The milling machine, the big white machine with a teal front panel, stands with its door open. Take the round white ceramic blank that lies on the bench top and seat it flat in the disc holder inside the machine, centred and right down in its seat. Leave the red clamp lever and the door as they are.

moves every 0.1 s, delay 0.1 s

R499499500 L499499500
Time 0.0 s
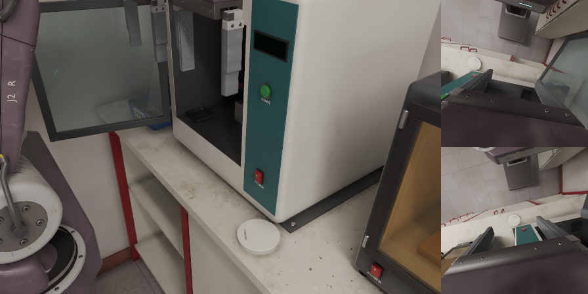C533 R491557387500600500442500582110e445504346 L458563440500600500442500582110e399505418

L501503499501502498500
L503509497502506495500
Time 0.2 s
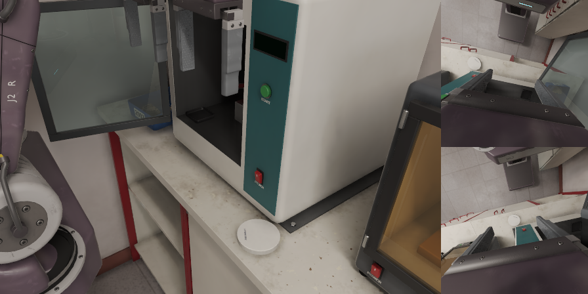C533 R491557388500600500442500582110e445504346 L458563440500600500443500582110e399505418

R499500499 L507515495503509492500
L510520494504510489500
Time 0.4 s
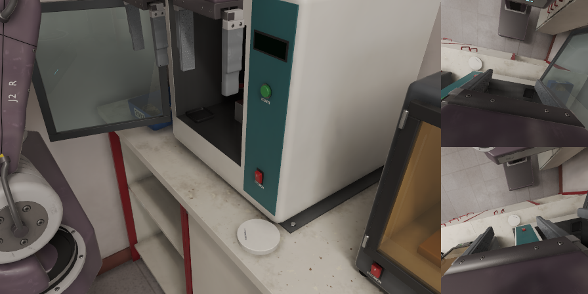C533 R491557388500600500442500582110e445504346 L460566440504600502447501585110e398504417

L512525492505510487500
L514528490506511485500
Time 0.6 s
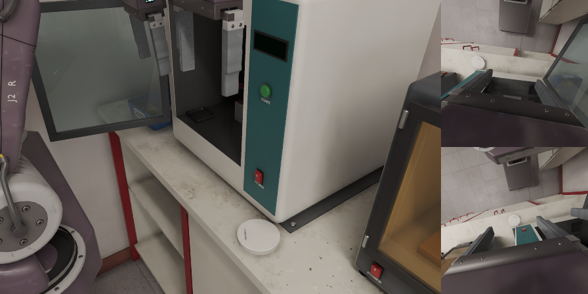C533 R491557387500600500442500582110e445504346 L462571439513599504453502588110e394503416

L517530489507512484500
L519531487507512484500
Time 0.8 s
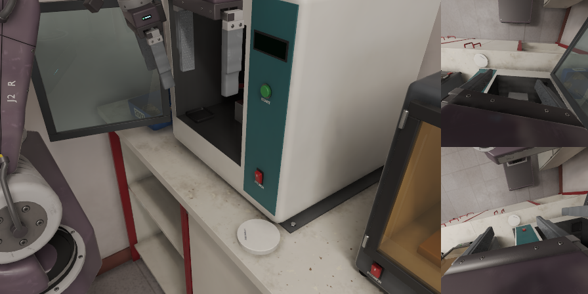C533 R491557387500600500442500582110e445504346 L465577437523597507461503592110e390502414

L520532486506512485500
L521533484506512485500
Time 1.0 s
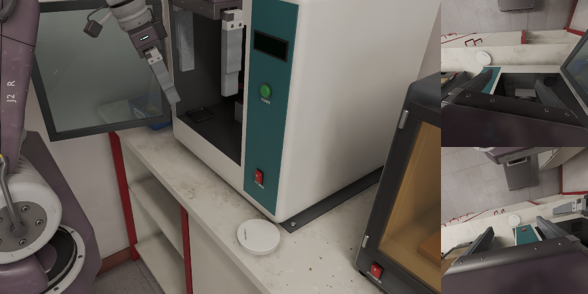C533 R491557387500600500442500582110e445504346 L469584434535593509469502595110e387502413

L522535482505511485500
L524536480504510485500
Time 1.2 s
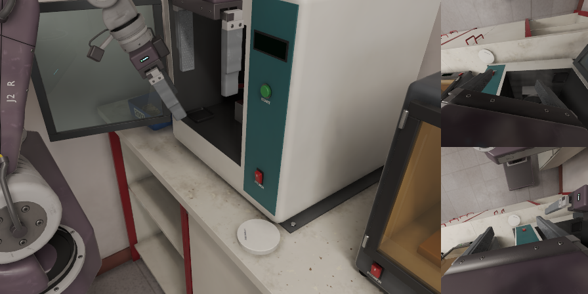C533 R491557387500600500442500582110e445504346 L474591431545589510478500597110e387502412

L525536479503508485500
L526535477502507486500
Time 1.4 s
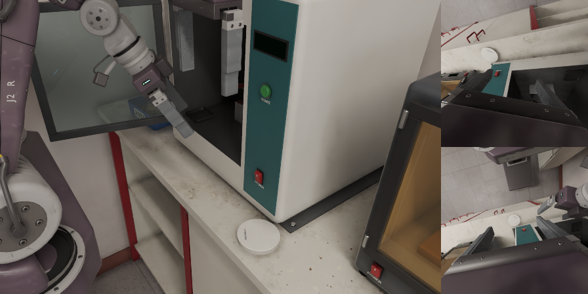C533 R491557387500600500442500582110e445504346 L479599427554584509484500599110e391503412

L526535475501506487500
L526535475501504488500
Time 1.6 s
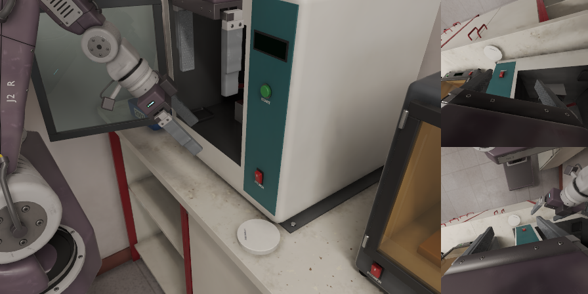C533 R491557387500600500442500582110e445504346 L485606422562578507489500599110e398504413

L527535474500502489500
L527534475500499490500
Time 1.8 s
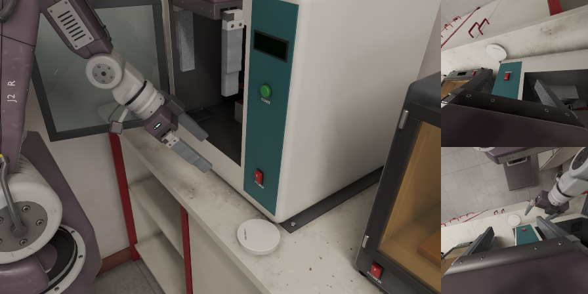C533 R491557387500600500442500582110e445504346 L490614417568573506491500600110e408508412

L526534476501496490500
L526533476501493491500
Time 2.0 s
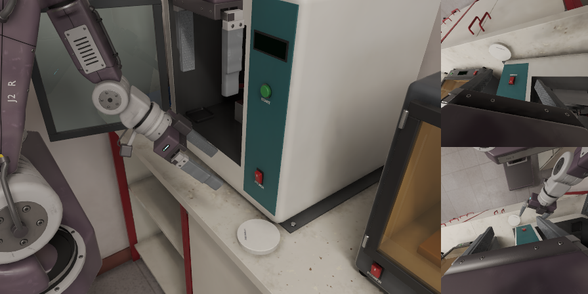C533 R491557387500600500442500582110e445504346 L496621412573568508489500599110e419514409

L526533476501492492500
L526533476501492493500
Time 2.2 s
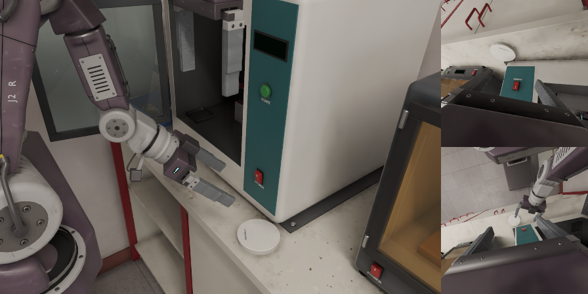C533 R491557387500600500442500582110e445504346 L502628407576563513484500599110e428522404

L524531477501493494500
L522527479501493495500
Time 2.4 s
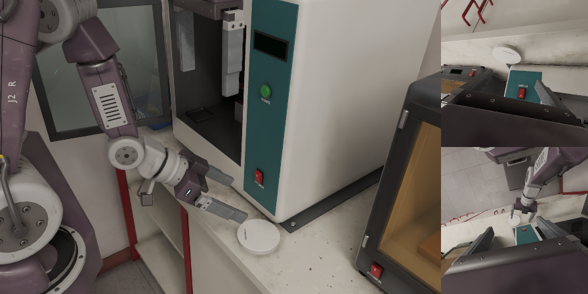C533 R491557387500600500442500582110e445504346 L506633404578561516480500598110e434531397

L518521483500494497500
L513515487500496498500
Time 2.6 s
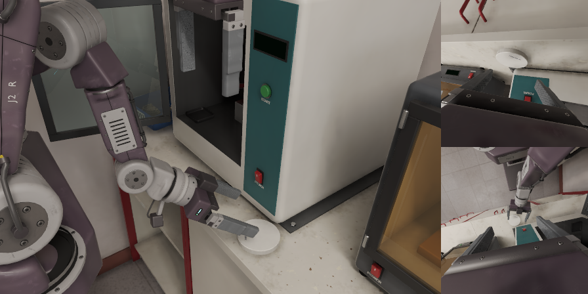C533 R491557387500600500442500582110e445504346 L512640399579557522474499596110e438539391

L507509492500498498500
L502504496500499499500
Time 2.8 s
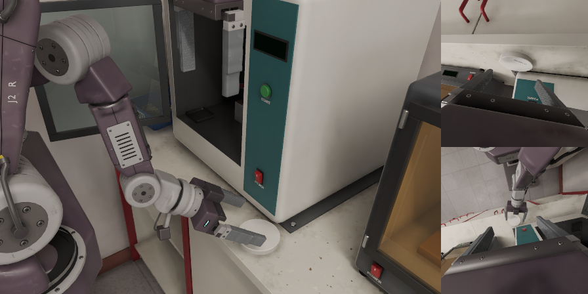C533 R491557387500600500442500582110e445504346 L514643396579556524471499596110e439544388

hold
hold
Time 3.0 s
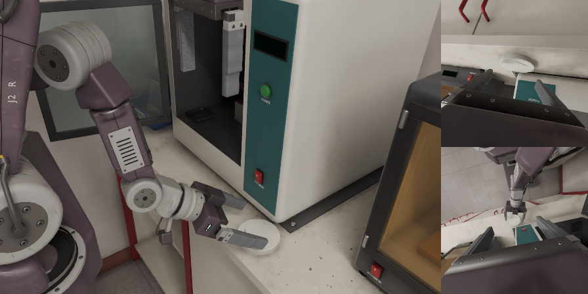C533 R491557387500600500442500582110e445504346 L515643396579556525470499596110e440546387

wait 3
L498498501
hold
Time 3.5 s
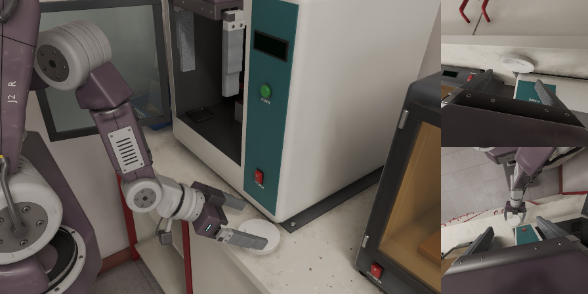C533 R491557387500600500442500582110e445504346 L515644396579556525470500596110e440546387

hold
hold
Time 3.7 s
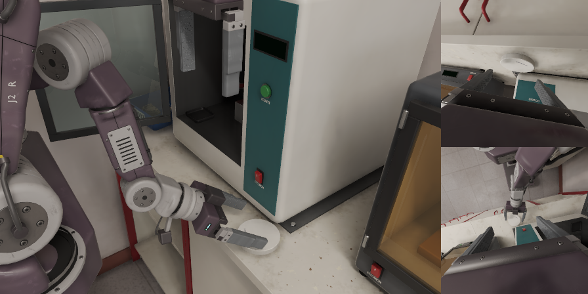C533 R491557387500600500442500582110e445504346 L514643396579556525470500596110e440545387

L502505502
L506510503
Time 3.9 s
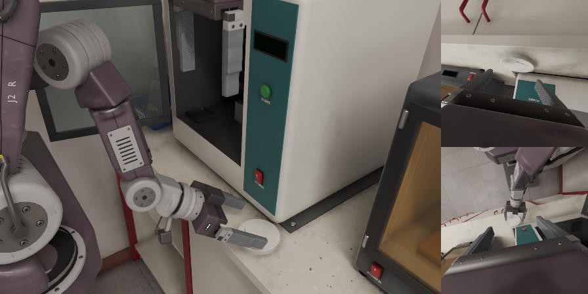C533 R491557387500600500442500582110e445504346 L514643396579556525470500596110e440545387

L509514504
L509515504
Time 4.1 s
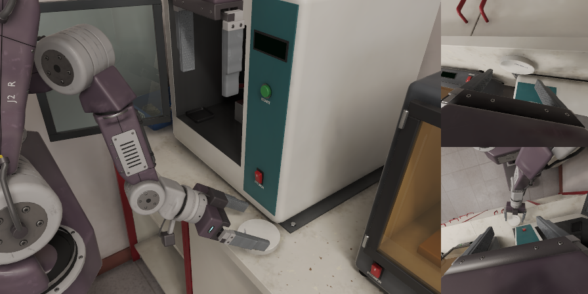C533 R491557387500600500442500582110e445504346 L516646397579556525470500596110e441548387

L507513504
L505509503
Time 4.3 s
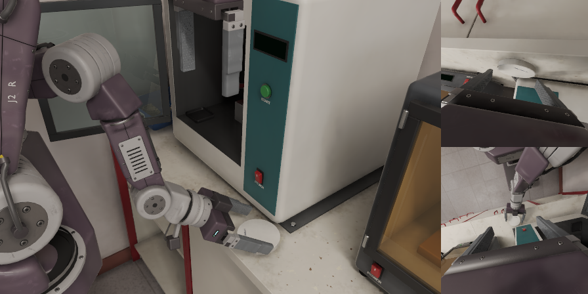C533 R491557387500600500442500582110e445504346 L518649397579556525470499596110e442551388

L503505502
hold
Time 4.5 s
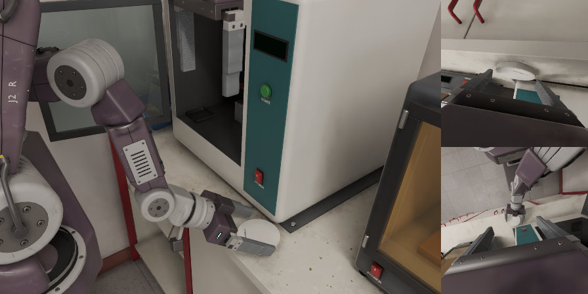C533 R491557387500600500442500582110e445504346 L520651398579556525470500595110e443554388

L499500500
L499499500
L499499500500500500469
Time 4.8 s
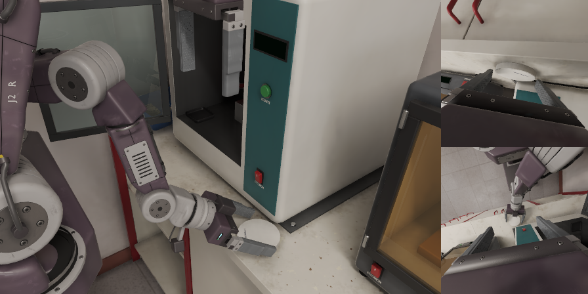C533 R491557387500600500442500582110e445504346 L520652398579556525470500596110e444554389

hold
hold
hold
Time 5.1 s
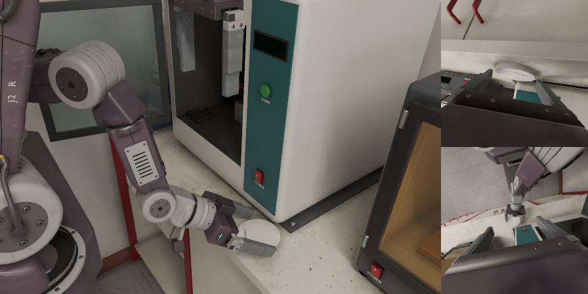C533 R491557387500600500442500582110e445504346 L520652398579556525470500596108e444554389

hold
R499499501
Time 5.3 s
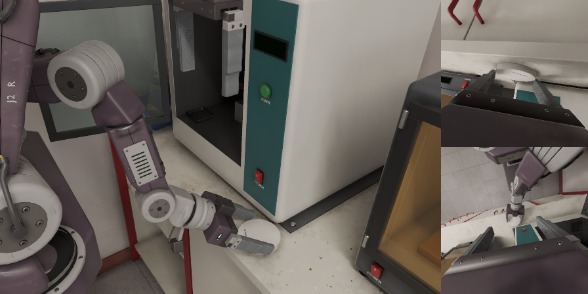C533 R491557387500600500442500582110e445504346 L520652398579556525471500596096e443554389

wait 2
L497492499
L493484496
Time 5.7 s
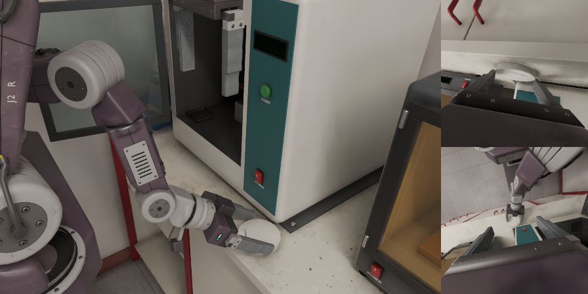C533 R491557387500600500442500582110e445504346 L520652398579556525471500596096e443554388

L487475494
L481467496
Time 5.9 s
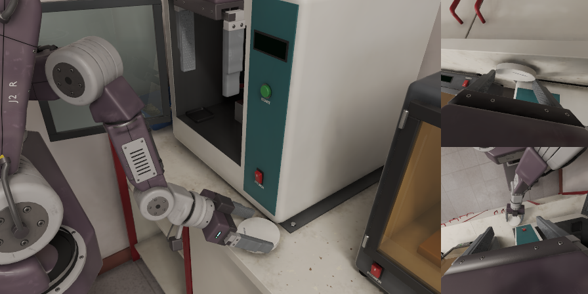C533 R491557387500600500442500582110e445504346 L519649397579556525471500596096e442552388

L474462507499500500500
L470461519
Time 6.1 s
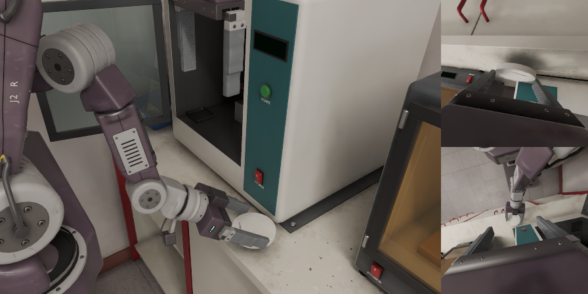C533 R491557387500600500442500582110e445504346 L515643396579556524471500596096e440545387

L469466531500500501500
L469471539500499502500
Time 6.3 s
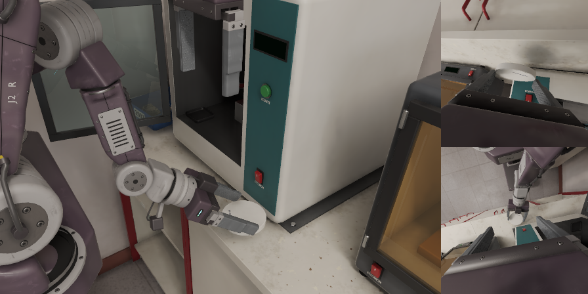C533 R491557387500600500442500582110e445504346 L509635399579557523471501596096e436536390

L469474542499499503500
L469474542499499504500
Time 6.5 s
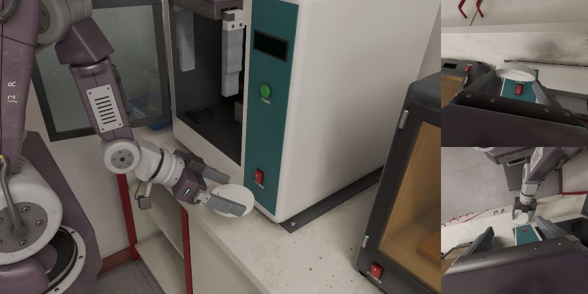C533 R491557387500600500442500582110e445504346 L503629407578558523471500596096e432529396

L468474542499499505500
L468474542499499506500
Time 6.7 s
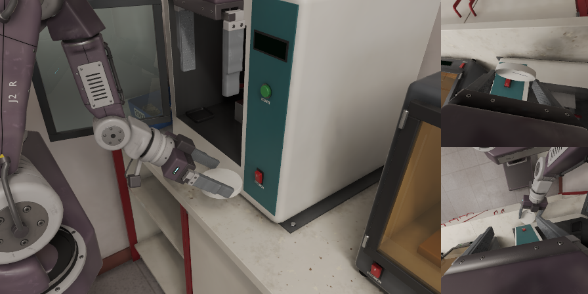C533 R491557387500600500442500582110e445504346 L497624415576561522471501596096e427522403

L468474542499499505500
L470474542499499504500
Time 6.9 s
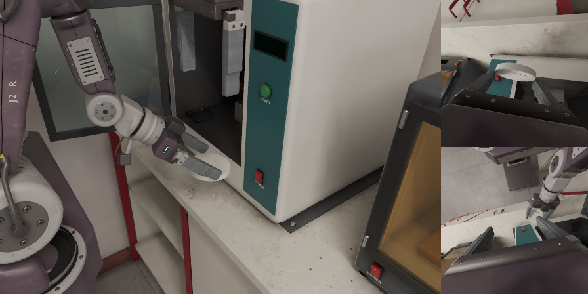C533 R491557387500600500442500582110e445504346 L490619424573565522471500596096e420515409

L474474545500497502500
L481475548501495500500
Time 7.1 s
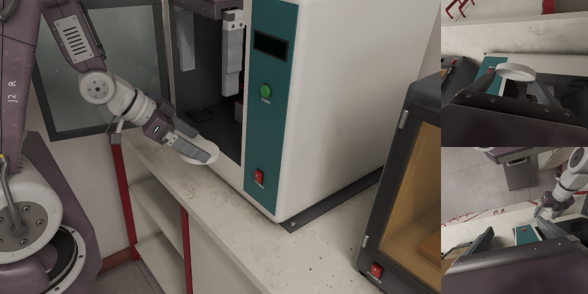C533 R491557387500600500442500582110e445504346 L484614432571567521471501596096e411510414

L494477551501492498500
L508479553502490496500
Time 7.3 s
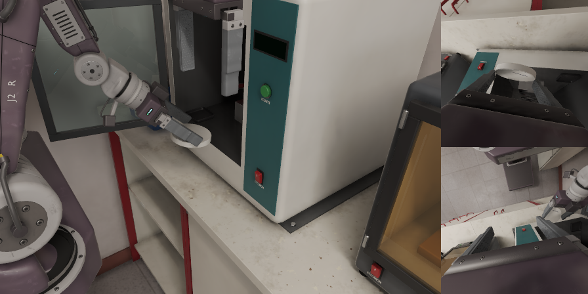C533 R491557388500600500442500582110e445504346 L480609442570568523468500595096e404507418

L523483550503491495500
L534489544503493494500
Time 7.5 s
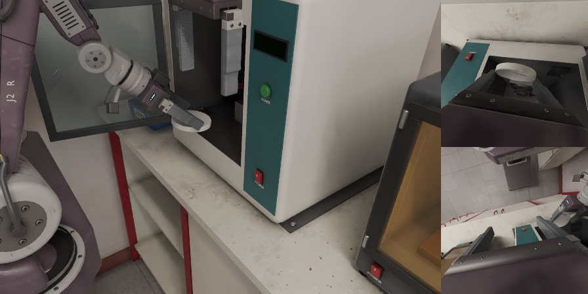C533 R491557387500600500442500582110e445504346 L481605453570566528462501593096e402506420

L542493538503495494500
L546496533503497494500
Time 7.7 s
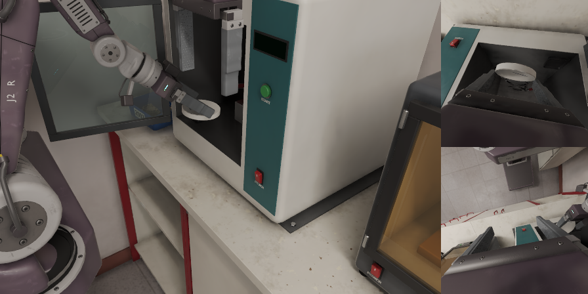C533 R491557388500600500442500582110e445504346 L488603462571563533458500591096e406509424

L547497531503499495500
L547497530502499496500
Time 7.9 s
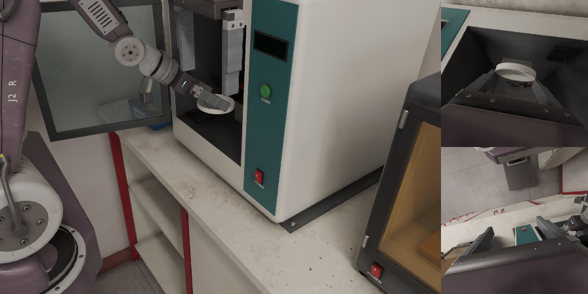C533 R491557388500600500442500582110e445504346 L498603469572560535456500590096e412513427

L547497529502499496500
L546498528
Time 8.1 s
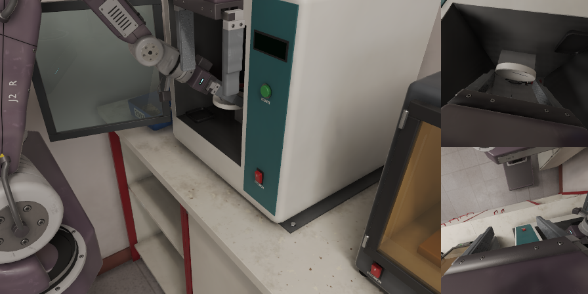C533 R491557388500600500442500582110e445504346 L508603475573558536455500589096e418517430

L542498526501499498500
L537497523
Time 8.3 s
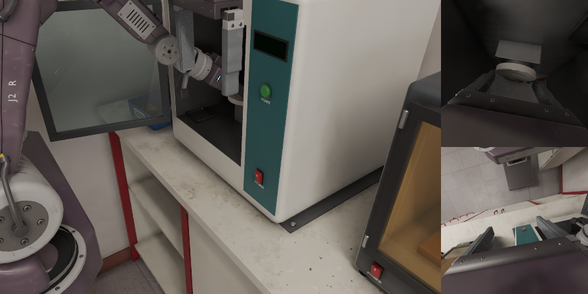C533 R491557388500600500442500582110e445504346 L518603481574556537455500589096e424523434

L528497518
L519497512
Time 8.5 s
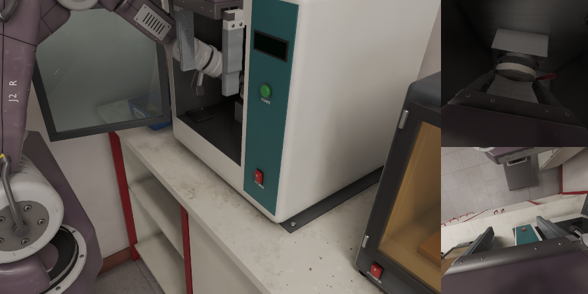C533 R491557388500600500442500582110e445504346 L526603486574556538454500589096e428529436

L509497506
L502497502
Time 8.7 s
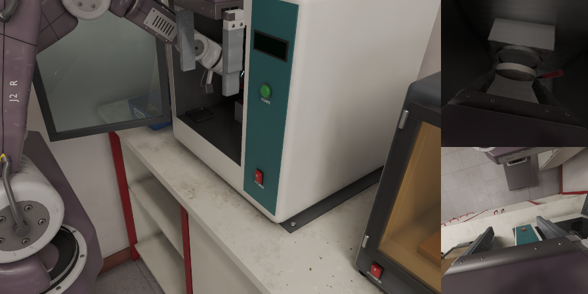C533 R491557388500600500442500582110e445504346 L530603489574556538454500589096e430533437

hold
hold
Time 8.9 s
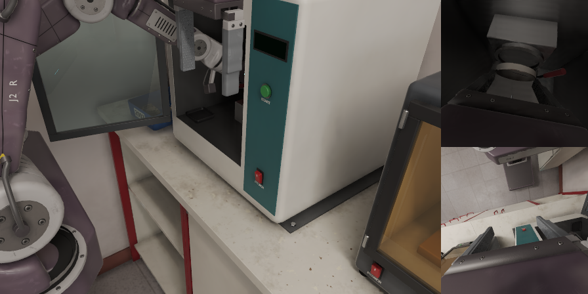C533 R491557388500600500442500582110e445504346 L531603490574556538454500589096e431534438

hold
hold
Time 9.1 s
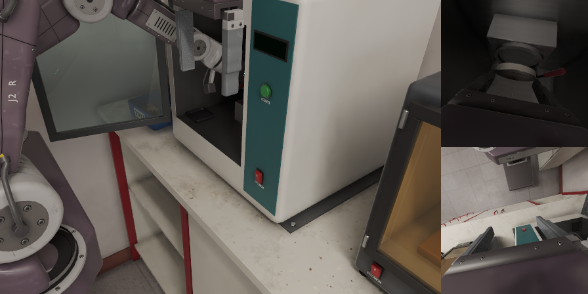C533 R491557388500600500442500582110e445504346 L531603490574555538454500589096e431534438

hold
L499498498
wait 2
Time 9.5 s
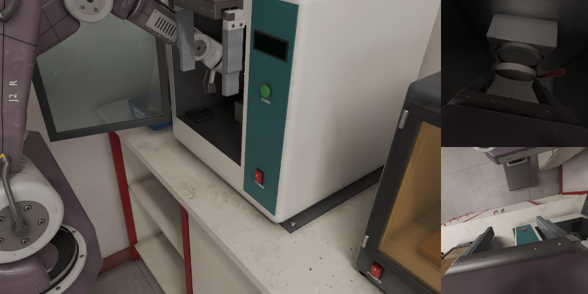C533 R491557388500600500442500582110e445504346 L531603490574556538454500589096e431534438

hold
L499503499
L498509499
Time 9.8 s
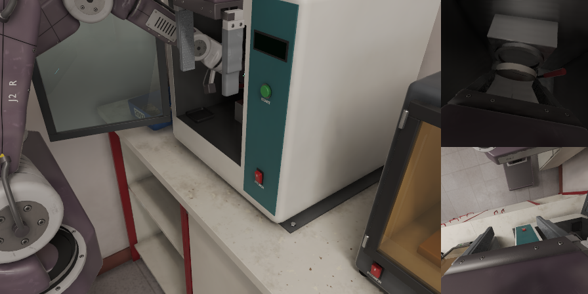C533 R491557388500600500442500582110e445504346 L531603489574555538454500589096e431534438

L498513499
L498513499
